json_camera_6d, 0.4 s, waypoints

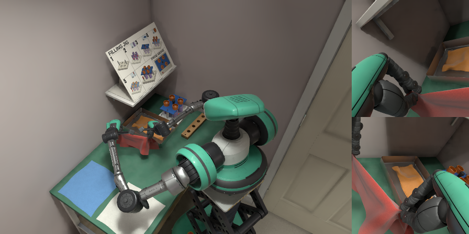R -149 103 1455, -26 64 72, -23 -77 60, 0, tips 16 34 124, 23 46 124, 5 44 124, -10 42 56, -22 42 51. L -319 79 1474, 0 41 91, 16 90 -40, 0, tips 13 -37 122, 25 -45 124, 6 -54 122, -10 -43 56, -22 -42 51. Base. Camera 1273, 1 -71 -70
{"right": {"position": [-0.149, 0.103, 1.455], "rotation": [-0.938, 0.009, -0.346, -0.229, -0.766, 0.600], "gripper": 0.000, "thumb": [0.016, 0.034, 0.124], "index": [0.023, 0.046, 0.124], "middle": [0.005, 0.044, 0.124], "ring": [-0.010, 0.042, 0.056], "little": [-0.022, 0.042, 0.051]}, "left": {"position": [-0.319, 0.079, 1.474], "rotation": [0.988, -0.145, 0.061, 0.157, 0.902, -0.402], "gripper": 0.000, "thumb": [0.013, -0.037, 0.122], "index": [0.025, -0.045, 0.124], "middle": [0.006, -0.054, 0.122], "ring": [-0.010, -0.043, 0.056], "little": [-0.022, -0.042, 0.051]}, "base": [0.000, 0.000, 0.000]}

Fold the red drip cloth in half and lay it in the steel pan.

{"right": {"position": [-0.147, 0.104, 1.455], "rotation": [-0.945, -0.007, -0.328, -0.204, -0.771, 0.604], "gripper": 0.000, "thumb": [0.016, 0.048, 0.120], "index": [0.021, 0.040, 0.121], "middle": [0.005, 0.040, 0.121], "ring": [-0.011, 0.043, 0.056], "little": [-0.022, 0.042, 0.051]}, "left": {"position": [-0.318, 0.075, 1.477], "rotation": [0.990, -0.129, 0.050, 0.138, 0.910, -0.390], "gripper": 0.000, "thumb": [0.017, -0.050, 0.117], "index": [0.020, -0.038, 0.121], "middle": [0.006, -0.053, 0.121], "ring": [-0.011, -0.043, 0.056], "little": [-0.021, -0.042, 0.051]}, "base": [0.000, 0.000, 0.000]}
